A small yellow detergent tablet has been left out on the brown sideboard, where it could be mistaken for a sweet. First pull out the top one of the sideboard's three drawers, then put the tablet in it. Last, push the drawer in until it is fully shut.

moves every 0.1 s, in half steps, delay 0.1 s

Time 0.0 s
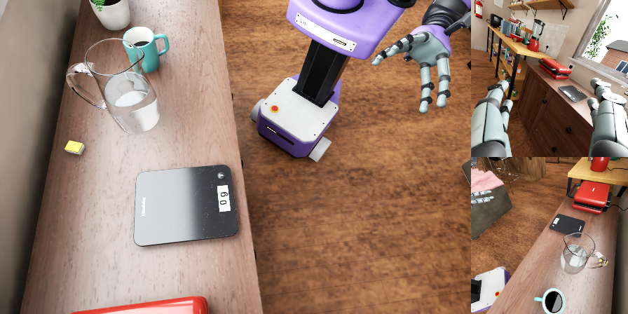C563 R592606347443507418423462551126t518426647i518574647m482574647r482426647e623518401

hold
R493506499499502498500t500506500i500494500m500494500r500506500
R482516496501508497500t500512500i500489500m500489500r500511500
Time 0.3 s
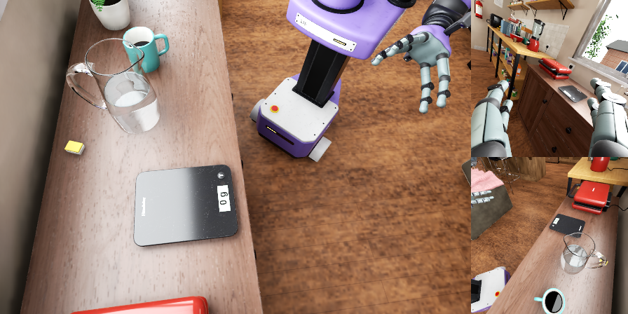C563 R592606347442507419423462551126t518426647i518573647m482573647r482427647e623518401

R465532495503514494500t500511500i500489500m500489500r500511500
R446548494504520486500t500509499i500490499m500490499r500510499
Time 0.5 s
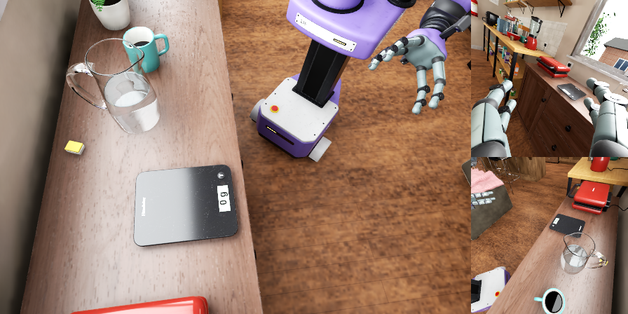C563 R588610347438509422425463555110t518437647i518563647m482563647r482437647e623521398

R434556493504524482500t500506500i500489500m500489500r500511500
R430558494503526480500t500505500i500489500m500489500r500511500
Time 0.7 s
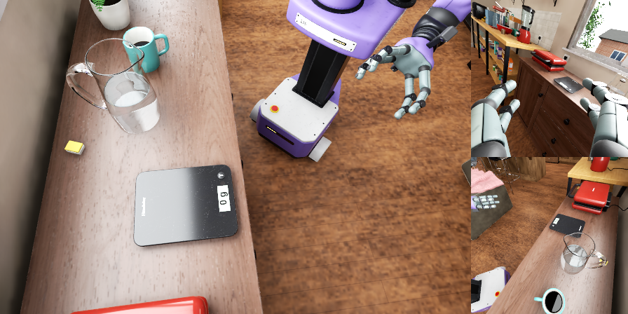C563 R582614346434513426427466560103t518440647i518559647m482559647r482441647e622522395

R434554493503526480500t500505500i500488500m500488500r500512500
R441550494502528478500t500507500i500489500m500489500r500511500
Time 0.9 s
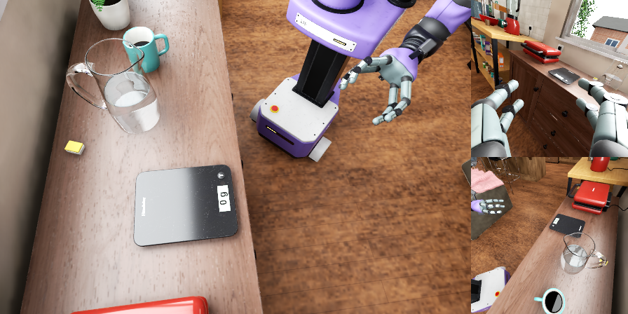C563 R573622345426520435432472568090t518444647i518551647m482551647r482449647e617527388

R444546495502530478500t500508500i500489500m500489500r500511500
R448544493500530479500t500508500i500488500m500488500r500512500
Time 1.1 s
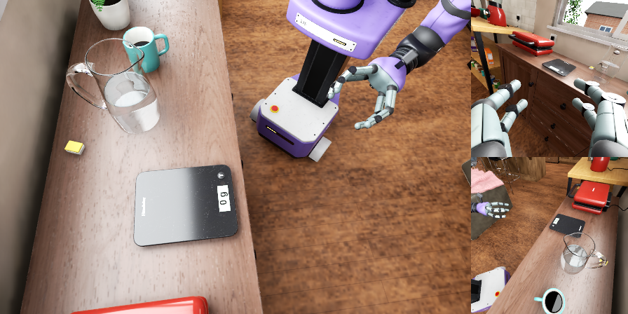C563 R568627345422525442437476574081t518448647i518545647m482545647r482455647e616528386

R448544493498528480500t500509500i500488500m500488500r500512500
R448544493498530480500t500509500i500495500m500495500r500505500
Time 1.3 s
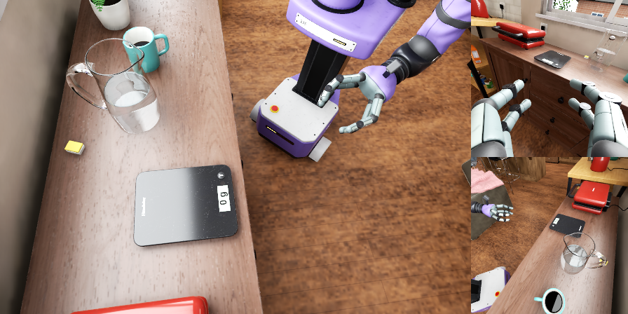C563 R560633344418532453446482582066t518454647i518537647m482537647r482463647e610530381

R448542493498530480500t500509500i500495500m500495500r500505500
R448544493496530481500t500511500
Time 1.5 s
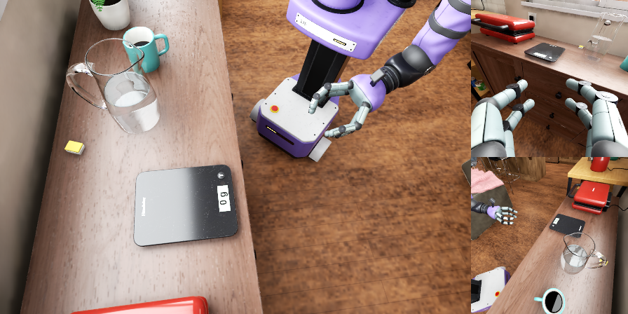C563 R556637344416537461453486587060t518459647i518535647m482535647r482465647e607531379

R446546494495530482500t500504499i500491498m500491498r500509498
R443548493495528482500t500515497i500475493m500475493r500525493
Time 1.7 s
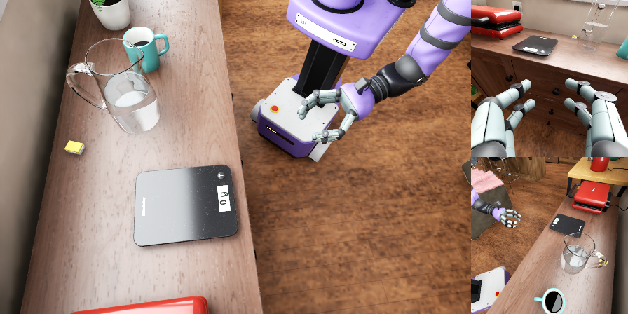C563 R548644343414543472466491594049t518466647i518531646m482531646r482469646e600535374

R439552493495528482500t500501500i500499500m500499500r500501500
R432558493495530482500t500500501i500508502m500508502r500492502
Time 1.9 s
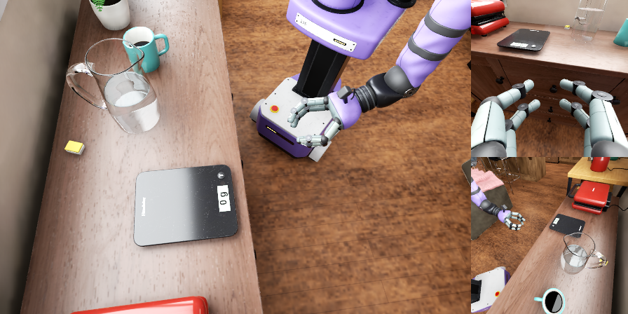C563 R541650343414548481476495597030t518472645i518518643m482518643r482482643e594538371

R432562493494524485500
R437564494495516491500i500507501m500507501r500493501
